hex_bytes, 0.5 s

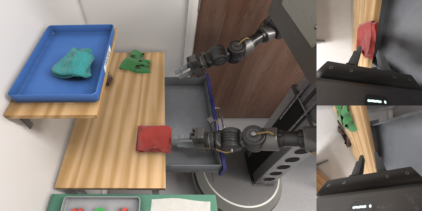R 89 740 773, -82 57 1, 57 82 -1, 30. L 64 771 412, -90 39 19, 38 92 -11, 44. Base. Camera 1557, -2 79 61, 100 2 0

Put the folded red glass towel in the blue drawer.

800800800800800800BAC88589C86084478F787990800800800
